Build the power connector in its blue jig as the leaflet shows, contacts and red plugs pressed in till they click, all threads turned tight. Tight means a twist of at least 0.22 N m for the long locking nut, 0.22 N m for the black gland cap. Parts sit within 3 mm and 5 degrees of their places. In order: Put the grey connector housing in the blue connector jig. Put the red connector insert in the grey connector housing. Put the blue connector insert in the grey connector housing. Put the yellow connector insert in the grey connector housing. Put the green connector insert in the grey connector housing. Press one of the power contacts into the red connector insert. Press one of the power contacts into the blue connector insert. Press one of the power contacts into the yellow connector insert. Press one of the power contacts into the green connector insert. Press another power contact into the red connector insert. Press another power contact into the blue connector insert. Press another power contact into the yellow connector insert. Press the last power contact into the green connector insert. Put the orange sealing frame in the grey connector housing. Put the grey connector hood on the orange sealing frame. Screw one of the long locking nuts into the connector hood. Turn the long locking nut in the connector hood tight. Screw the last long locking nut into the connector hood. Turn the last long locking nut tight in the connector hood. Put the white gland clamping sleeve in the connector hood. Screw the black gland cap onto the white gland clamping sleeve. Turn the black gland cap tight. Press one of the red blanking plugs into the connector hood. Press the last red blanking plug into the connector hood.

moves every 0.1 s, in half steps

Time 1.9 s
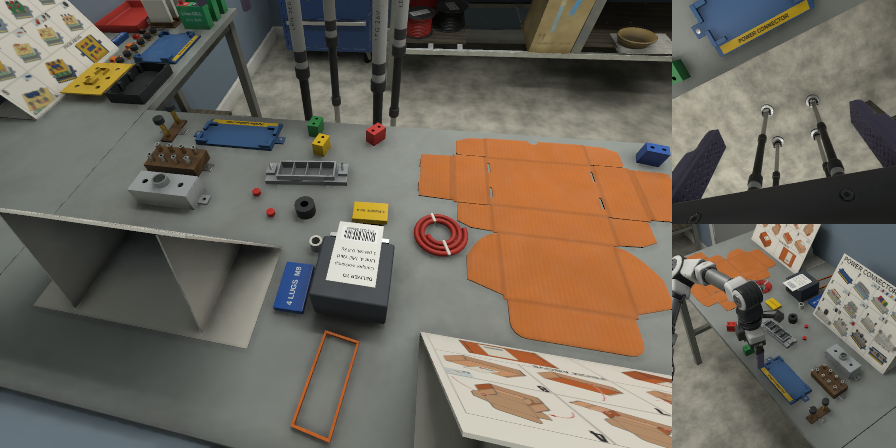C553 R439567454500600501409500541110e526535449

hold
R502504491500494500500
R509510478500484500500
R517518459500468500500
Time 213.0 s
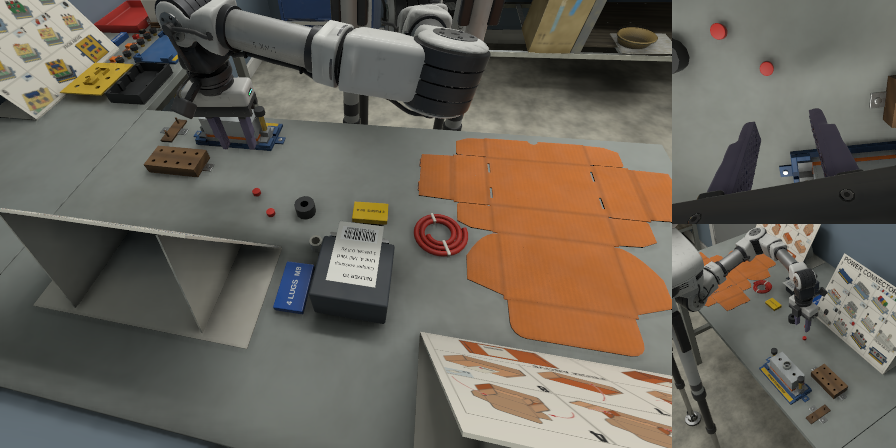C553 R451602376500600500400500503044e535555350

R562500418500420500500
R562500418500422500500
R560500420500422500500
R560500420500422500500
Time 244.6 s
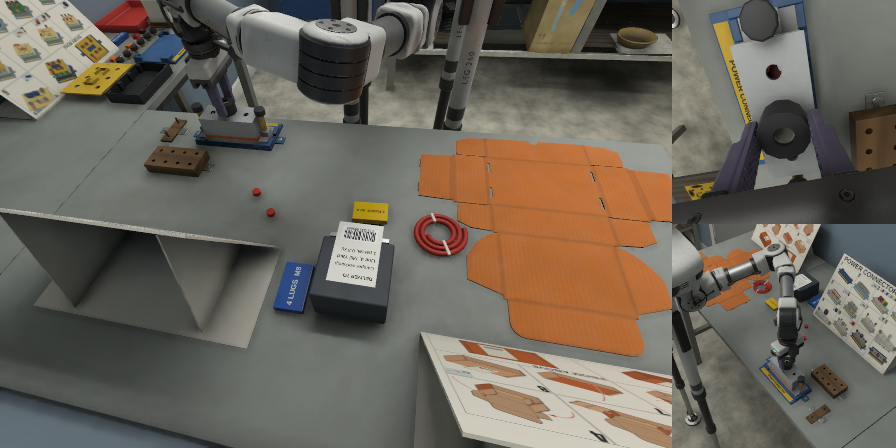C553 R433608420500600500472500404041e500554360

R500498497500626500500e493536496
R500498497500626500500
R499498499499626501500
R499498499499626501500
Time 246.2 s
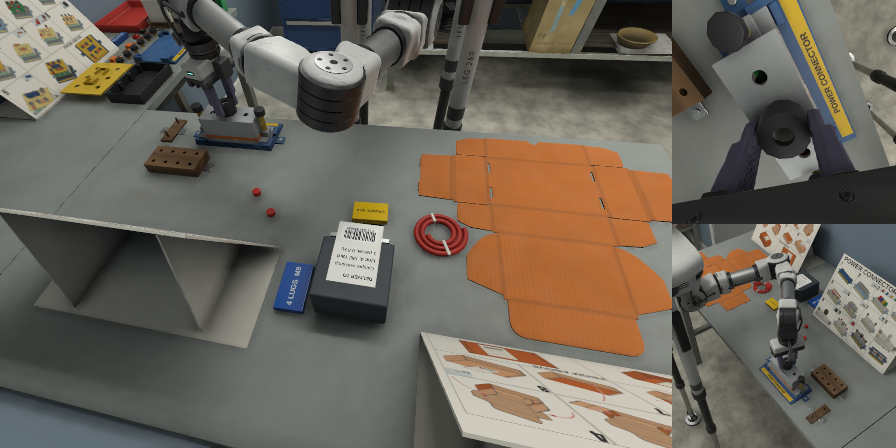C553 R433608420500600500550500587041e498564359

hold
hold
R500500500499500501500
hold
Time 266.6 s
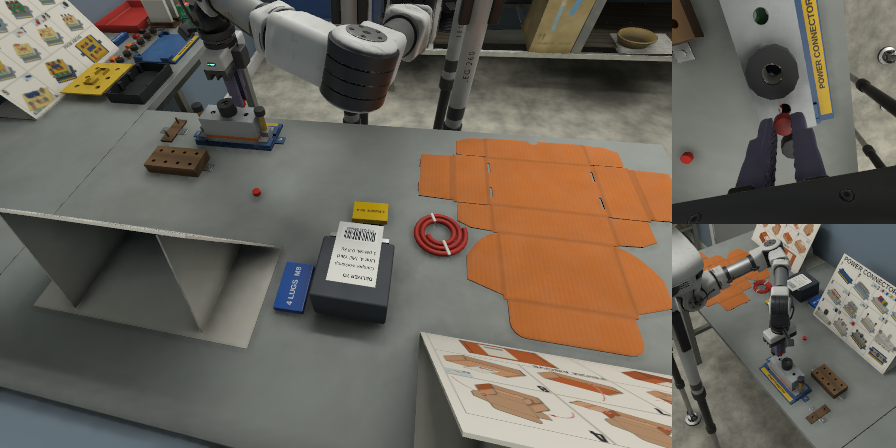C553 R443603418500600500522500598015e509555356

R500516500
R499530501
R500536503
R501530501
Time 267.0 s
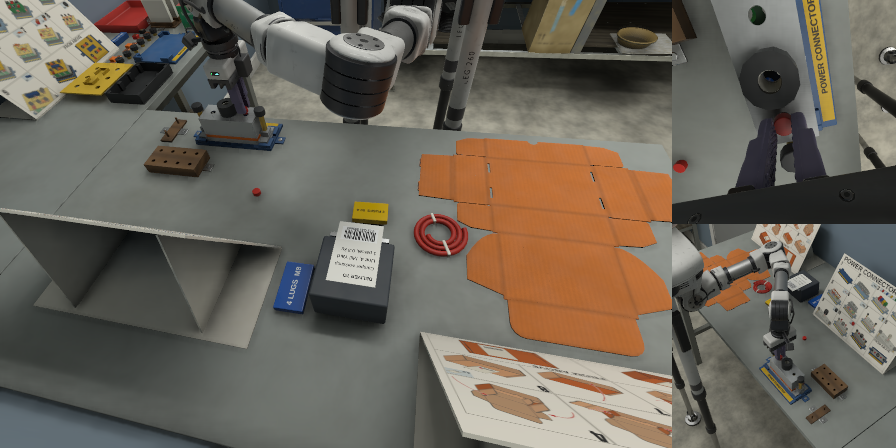C553 R443608418501600500522500598015e508557356

hold
R500508500
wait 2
R500514500
R500524500
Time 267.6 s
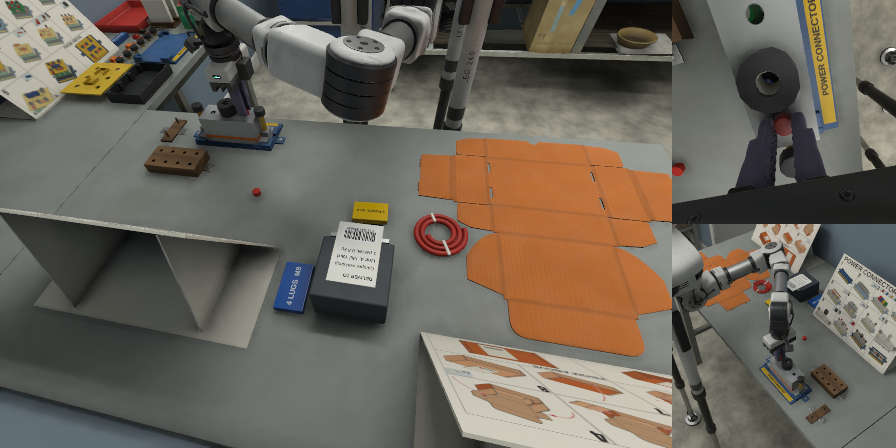C553 R443609418500600500521500598015e508558355

R500524500
hold
hold
R500514500
R500506500
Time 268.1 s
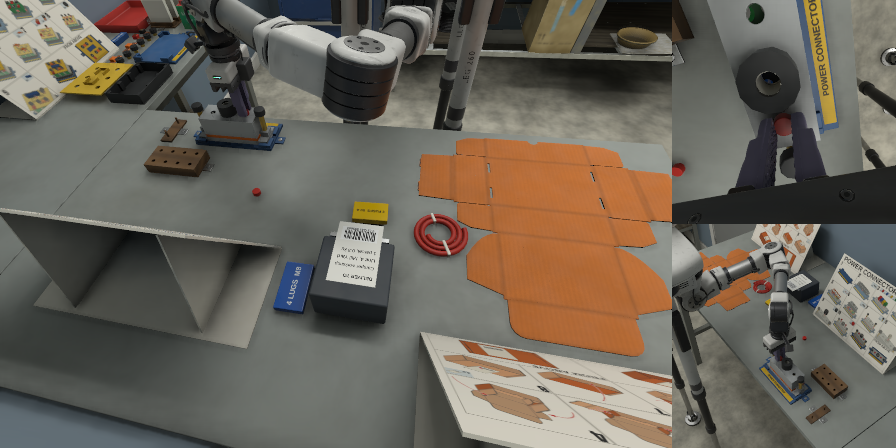C553 R443610418500600500521500598015e508558355

R500500500
R500494500
hold
R500492500
R500494500
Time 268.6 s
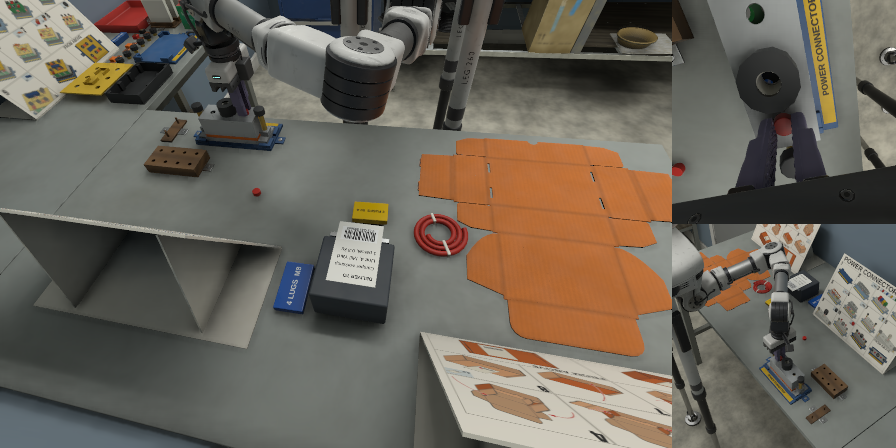C553 R443609418501600500521500598015e508558355

hold
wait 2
R500500500500500503513
hold
R500500500500500500500
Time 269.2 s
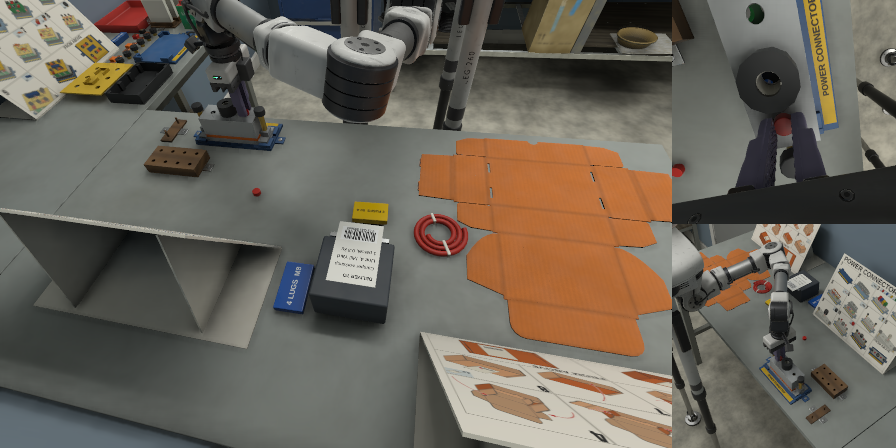C553 R443610418500600500522500598015e509558355

hold
hold
hold
hold
R500488500
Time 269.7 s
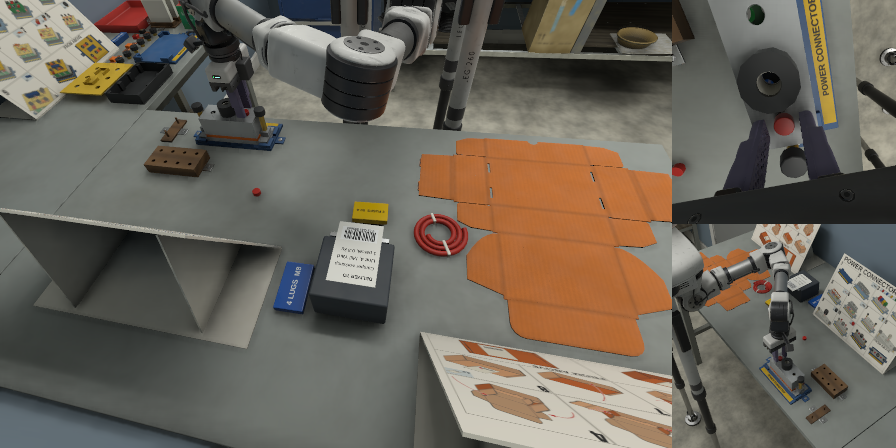C553 R443609418500600500522500598028e509558355

R500470500500500500510
R502456491500498500500
R506456481500496500500
R509468463500494500500
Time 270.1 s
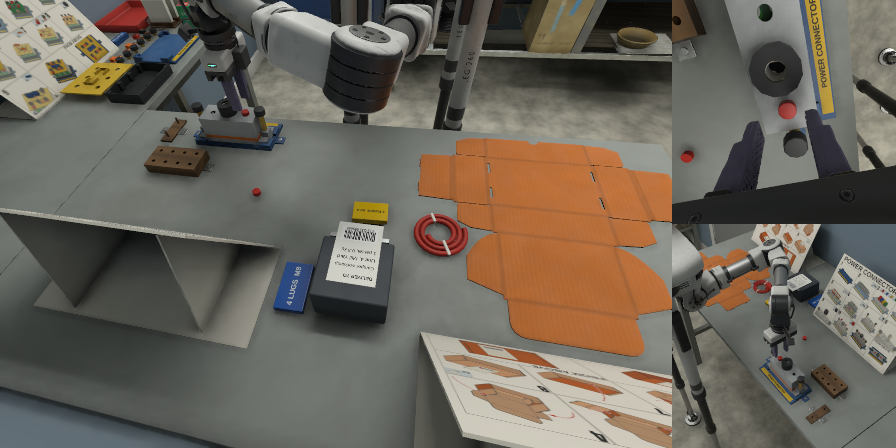C553 R444602416500600500520500598038e510554355

R512484444500492500500
R519496418500488500500
R526500395500484500500
R531500380500480500500
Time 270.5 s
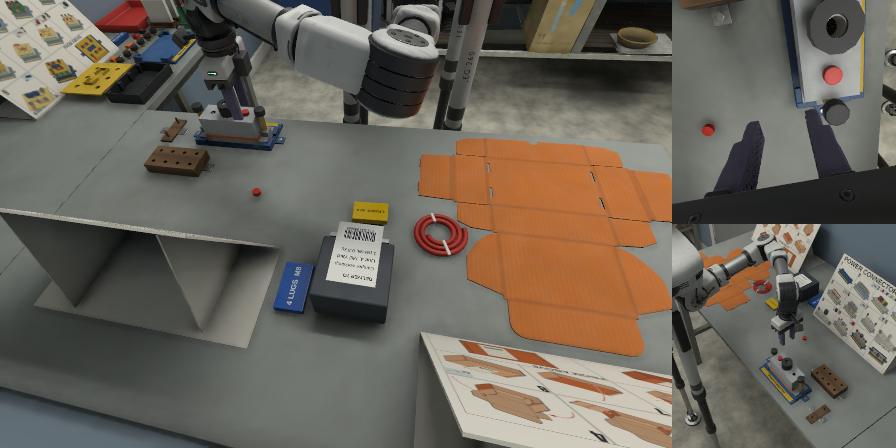C553 R448600401500600500512500599038e523556352

R531500378500480500500
R527506388499482499500
R524518401499484499500
R518538422499488499500
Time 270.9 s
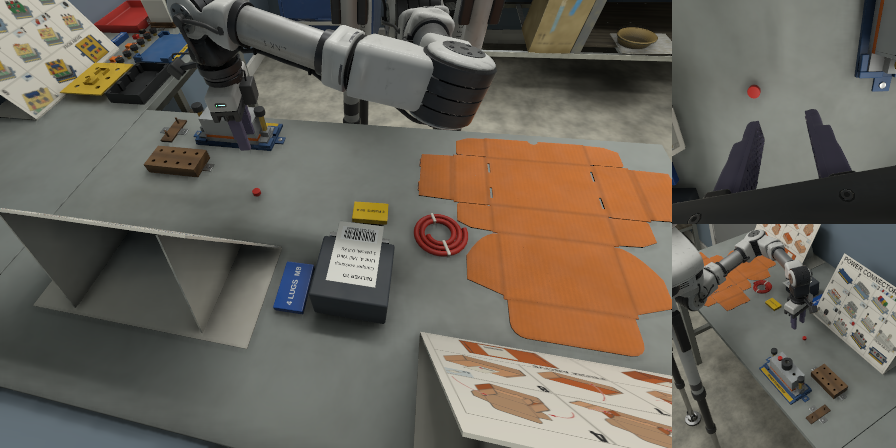C553 R454601378500600500499500600038e539559349

R512560444499492501500
R507566468
R503554487500498500500
R500532497
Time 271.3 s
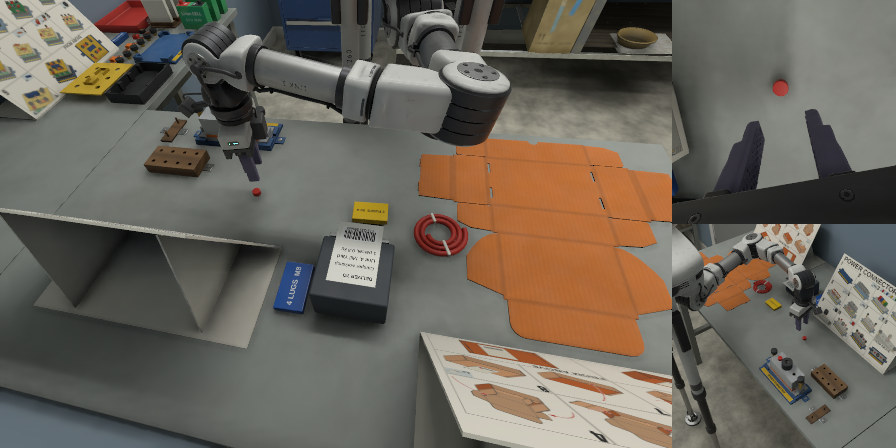C553 R457613370500600500496500600038e544566348

R500514500
hold
hold
R499502501
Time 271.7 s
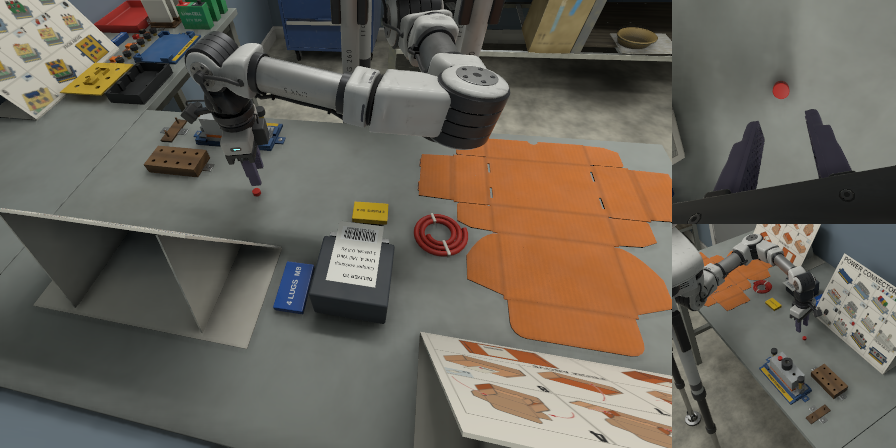C553 R457615370500600500495500600038e544566348

R492512501
R486526501
R482542500
R482552500
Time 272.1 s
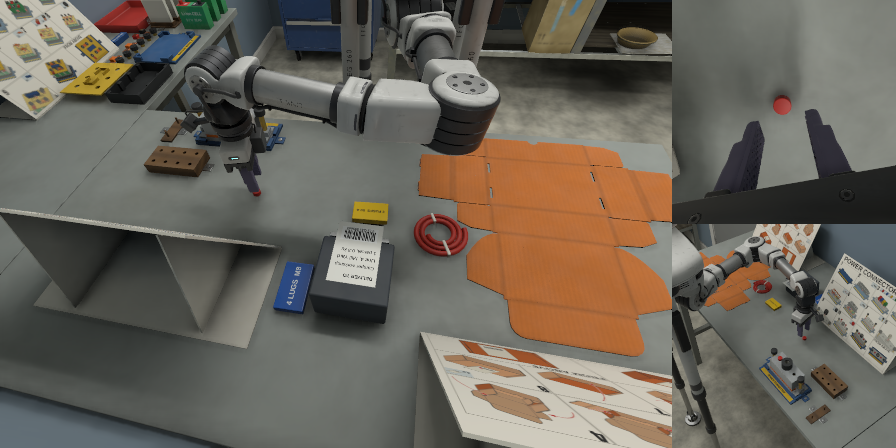C553 R454621370500600500495500600038e542569348

R487546499499500501500
R496534502
R500516500
R500506500
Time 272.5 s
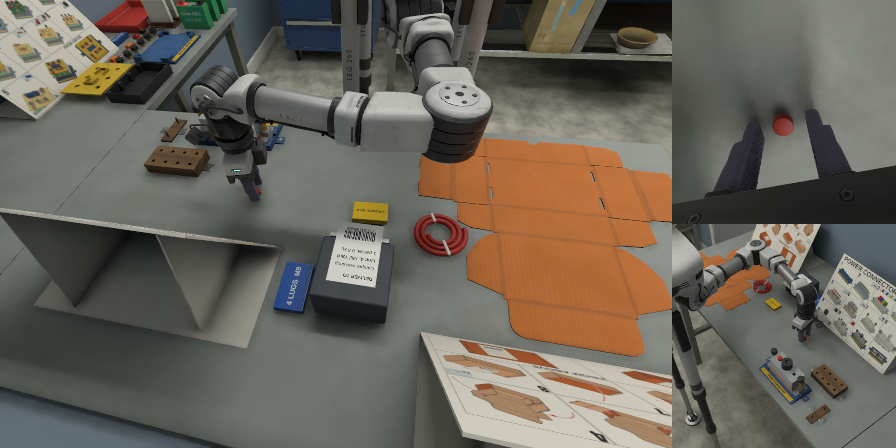C553 R453627370500600500495500600038e541572348

hold
R500500500500500500462
hold
hold
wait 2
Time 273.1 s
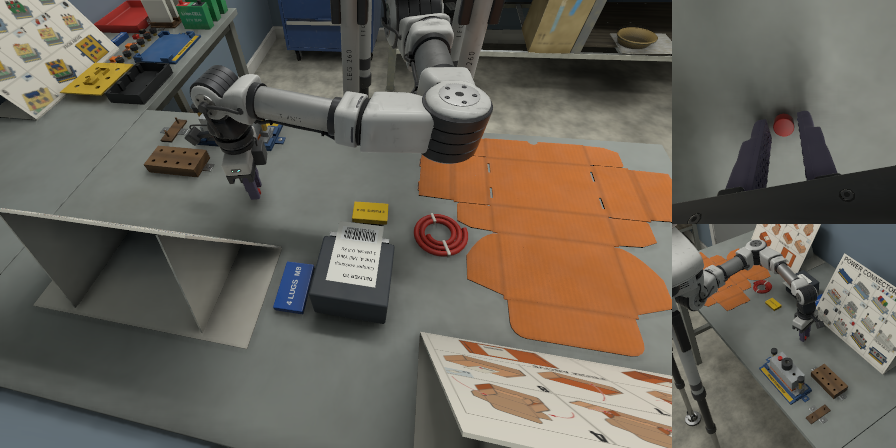C553 R453627370500600500495500600018e541572348

hold
hold
hold
R500480500
R500454500
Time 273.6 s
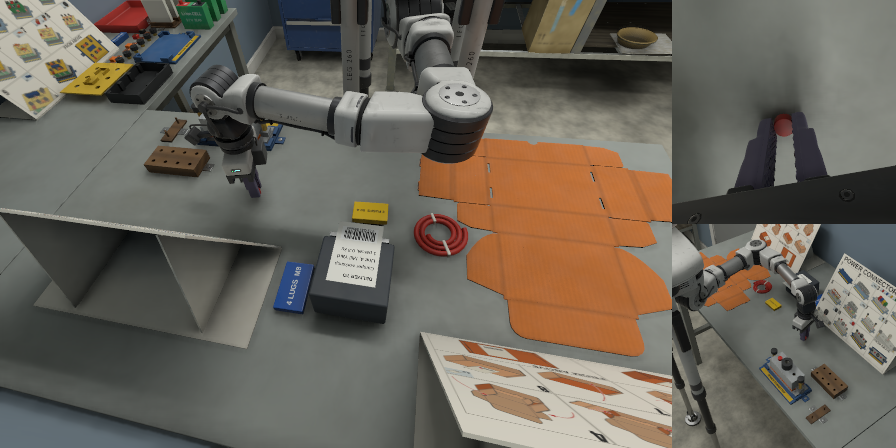C553 R453626370500600500495500600016e541571348

R500422500e496468502
R499404504
R490398520500502500500
R479406542500506500500
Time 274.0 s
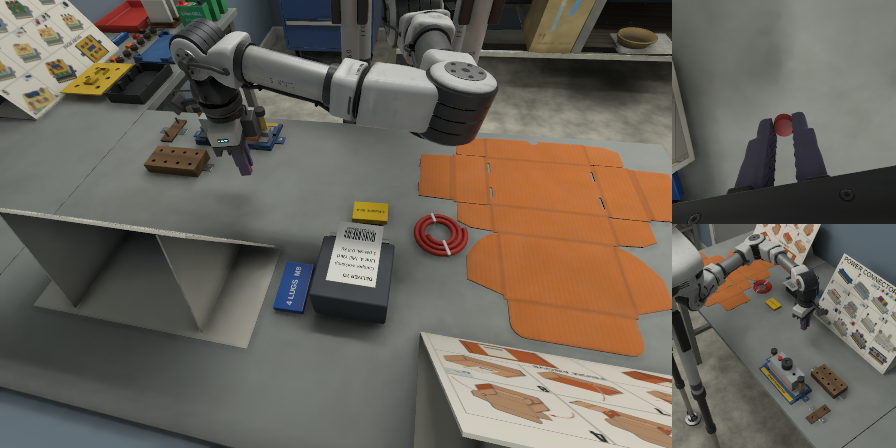C553 R452608371499600500496500600016e539563349

R464430567501510499500
R454458585501512499500
R442482601500514500500
R436494614500516500500
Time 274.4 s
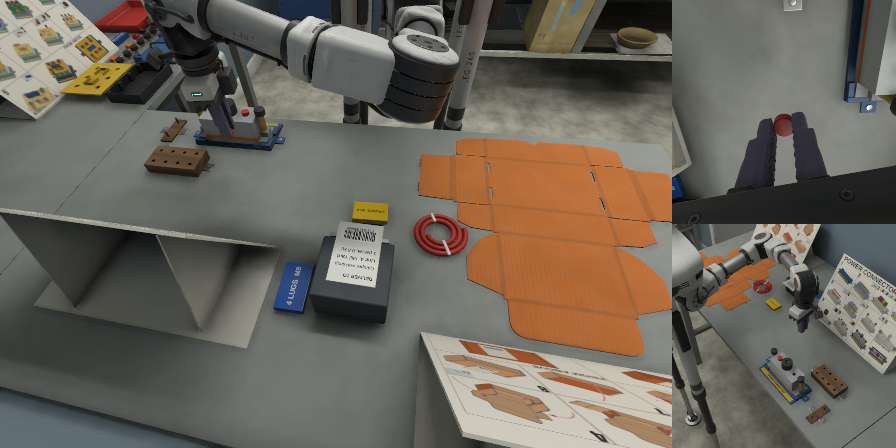C553 R442598387500600500504500600016e524556351

R434500623500518500500
R434502623500518500500
R439502611501516501500
R448502595501514501500
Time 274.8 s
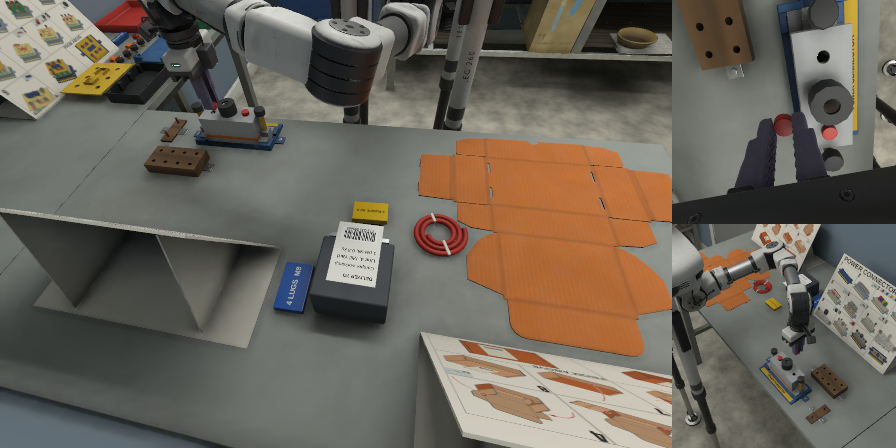C553 R429598412500600500516500599016e501553360

R462506570501510501500
R475514547500506500500
R487524523
R495528509
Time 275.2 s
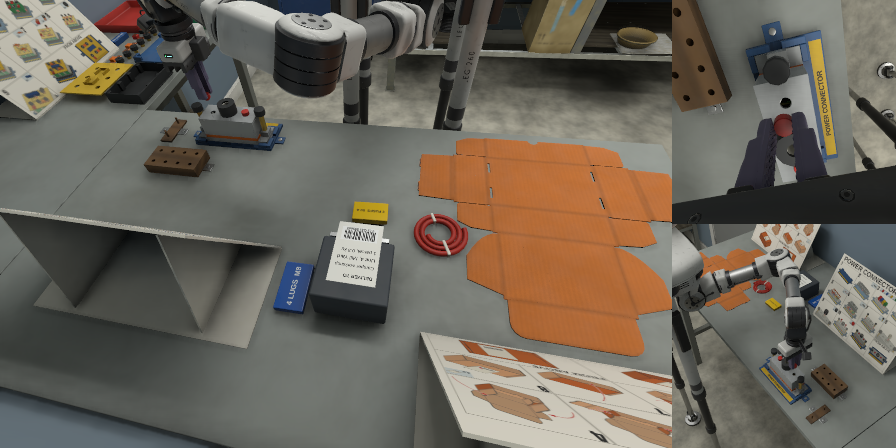C553 R422600422500600500521500598016e492554365

R499522501
hold
hold
hold
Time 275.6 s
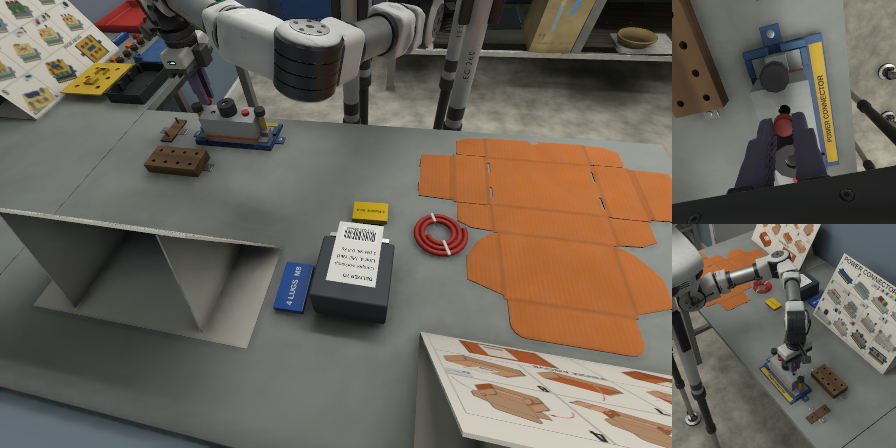C553 R422603423500600500521500598016e491555365

R500508500504502498500
R501518501507502498500
R500522500508500499500
R500522500506500500500
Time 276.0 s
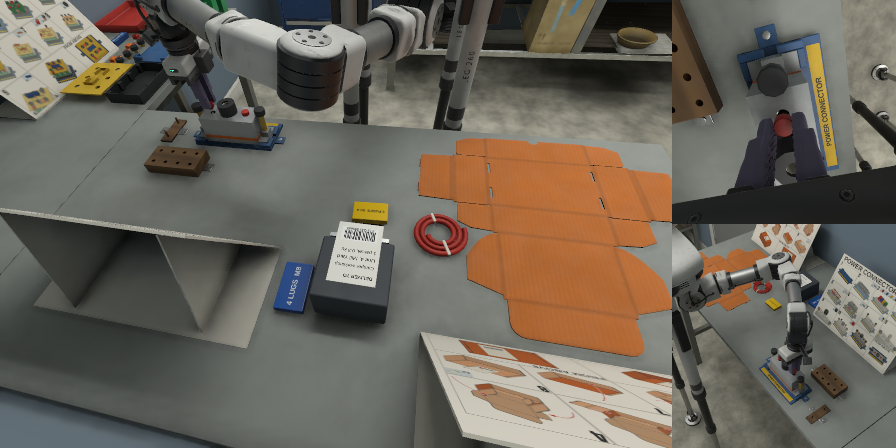C553 R422606423501600504521496598016e492558364

R500522500
R500520500
R500512500
hold
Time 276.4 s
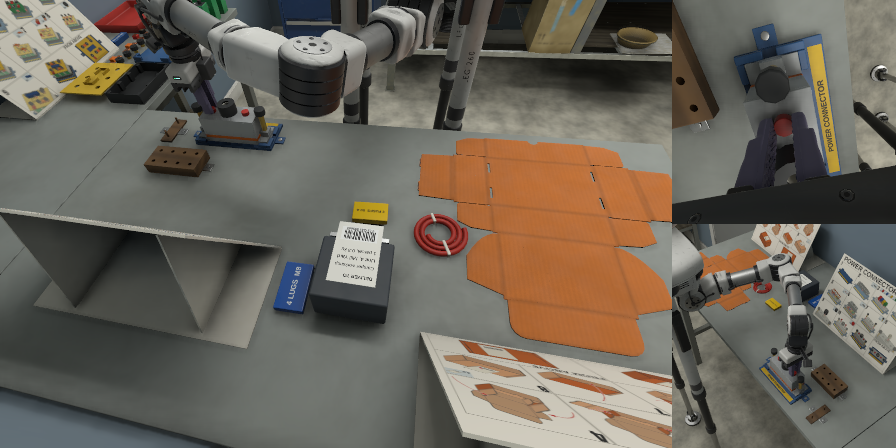C553 R422609423501600505521495598016e492560363

hold
R500514500
R501524501
R501524501
hold
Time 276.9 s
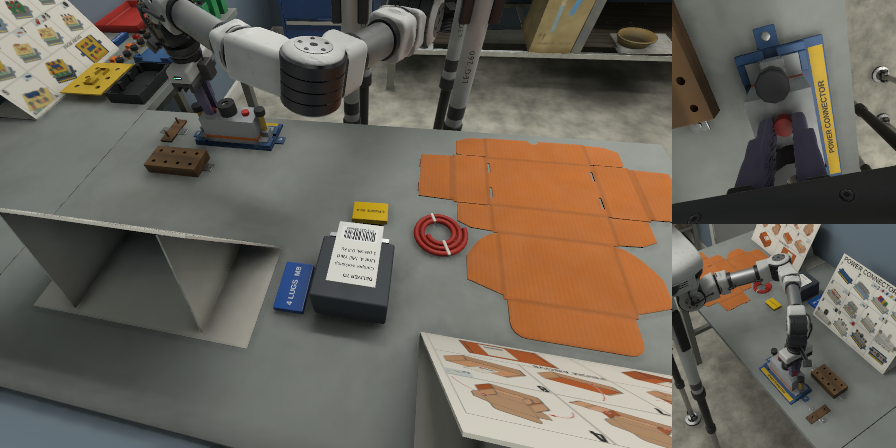C553 R422610423500600504521496598016e492560363

hold
R500514500
R500506500
R500498500
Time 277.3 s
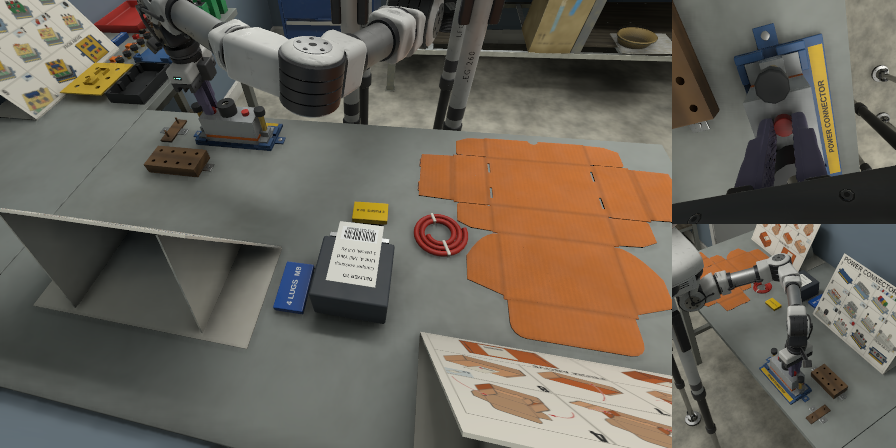C553 R422610423501600504521496598016e492560363

R500494500
R500492500
hold
hold
hold
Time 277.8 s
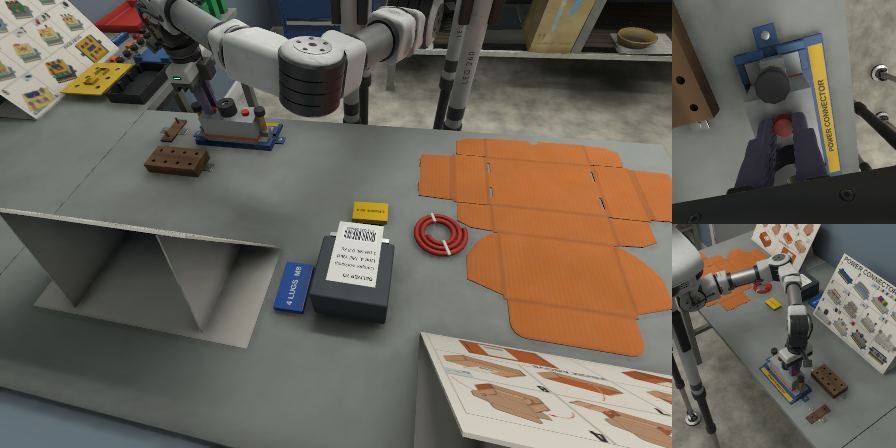C553 R422609422501600505521495598016e492560363

R499498501
R499500501500500500512
hold
hold
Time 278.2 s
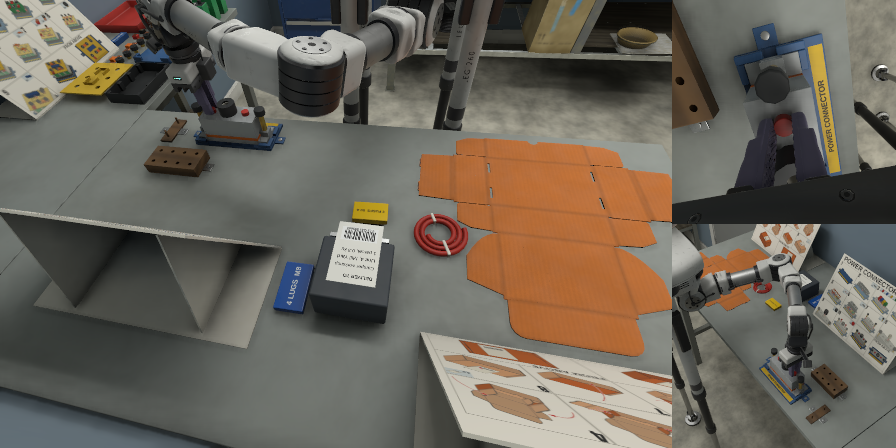C553 R422610423501600504521496598016e492560363

hold
hold
hold
R501498499
R503482500
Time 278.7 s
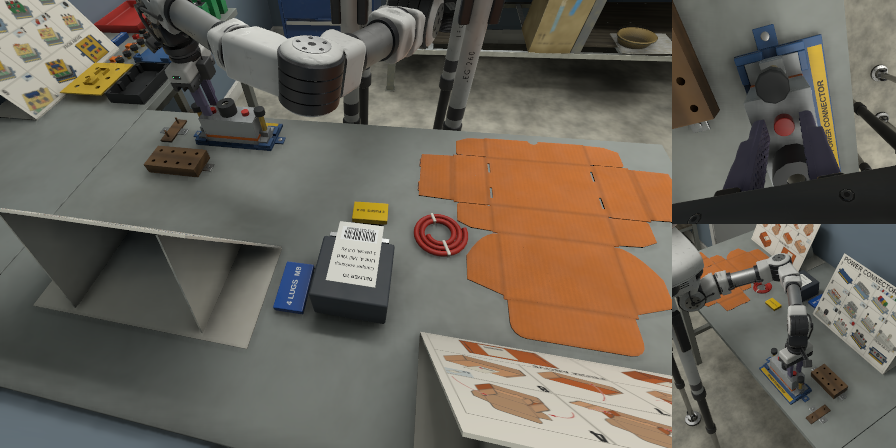C553 R422609423501600505521495598028e492560363

R503462500
R501438499
R505418497500500500540
R522410493500500500540
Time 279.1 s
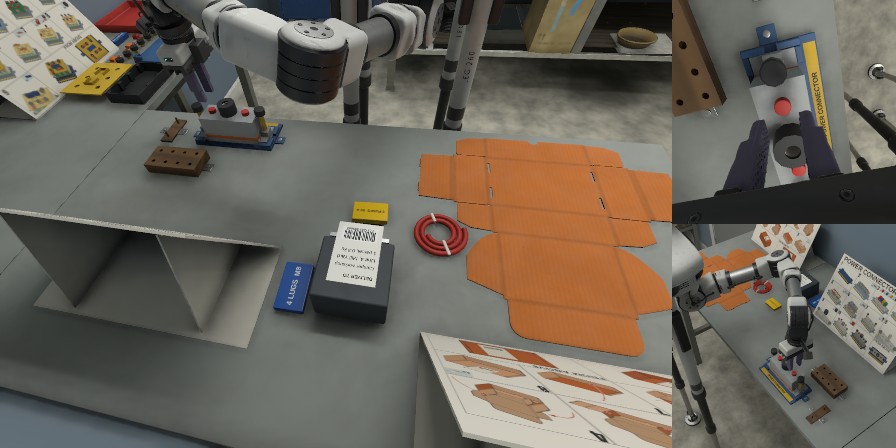C553 R423598422501600505521495598028e493554364

R540412490497500500540
R560422484496500502540
R574432480494500500540
R579444480496500499540
